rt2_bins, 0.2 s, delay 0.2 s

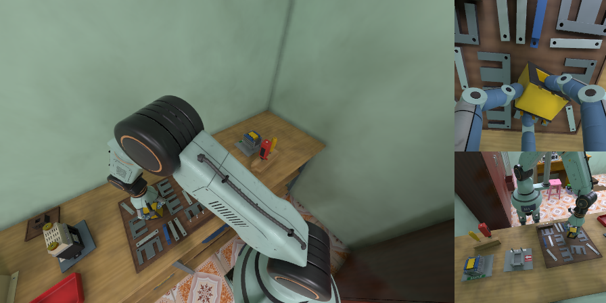R 448 272 103, 0 0 -100, 41 91 0, 38, tips 0 -19 144, 29 13 146, -28 12 146. Base. Camera 34 164 768, 55 -39 -73, -58 -82 0

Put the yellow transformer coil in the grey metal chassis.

0 129 126 145 128 128 128 214 128 128 128 128 128 128 128 128 128 128 128 128
